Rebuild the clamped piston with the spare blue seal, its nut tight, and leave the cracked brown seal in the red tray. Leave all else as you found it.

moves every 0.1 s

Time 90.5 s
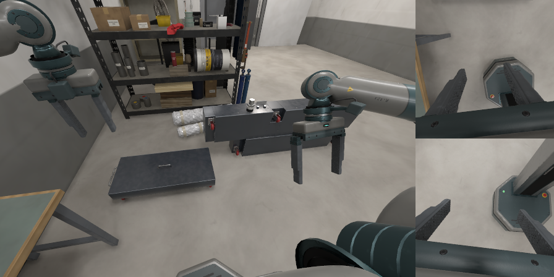C543 R585599312513584447403500476128e647546310 L417576338500600500595500530072e358521271 E483543

B500500407
B500500407
B500500408
B500500409
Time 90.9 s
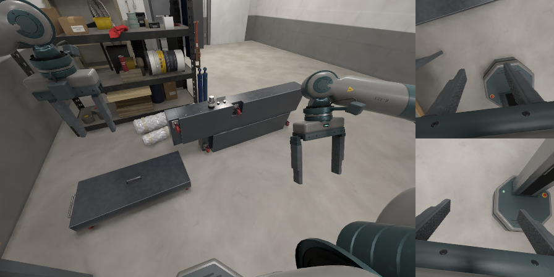C543 R585599312513584447403500476128e647546310 L417576338500600500595500530072e358521271 E483543

B500500410
B500500411
B500500412
B500500414
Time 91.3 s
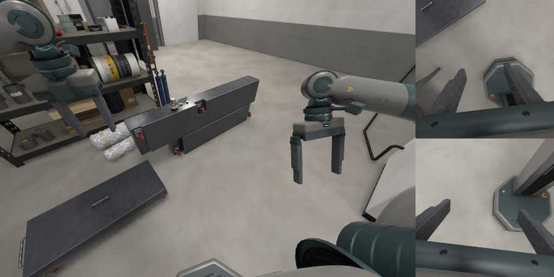C543 R585599312513584447403500476128e647546309 L417576338500600500595500530072e358521271 E483543

B500500416
B500500418
B500500420
B500500423
